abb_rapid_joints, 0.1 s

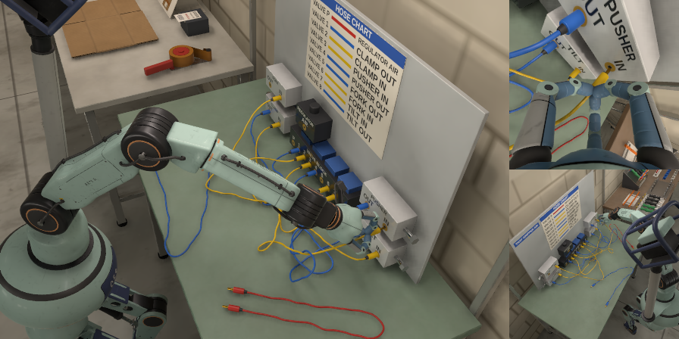R joints 12 34 75 53 28 -9, 735 -63 153, 69 22 -69, 59 -72 36, 1, tips 0 -10 133, 5 3 130, -8 6 134. Torso joints 221. Base. Camera 447 -811 1105, 1 72 -70, 100 -2 0
MoveAbsJ [11.7,34.2,74.7,52.8,28.4,-8.7], vmax, fine, tool0;
g_MoveTo 1.2;
Set_thumb [0.0,-9.7,133.2];
Set_index [5.3,2.8,129.9];
Set_middle [-7.9,6.2,134.0];
Set_torso [220.9];
Set_base [0.0,0.0,0.0];

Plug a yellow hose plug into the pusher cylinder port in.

MoveAbsJ [12.0,33.3,76.2,53.9,28.2,-10.1], vmax, fine, tool0;
g_MoveTo 0.0;
Set_thumb [0.0,-2.9,129.2];
Set_index [1.4,0.7,127.8];
Set_middle [1.1,0.0,126.9];
Set_base [-0.1,0.0,0.0];
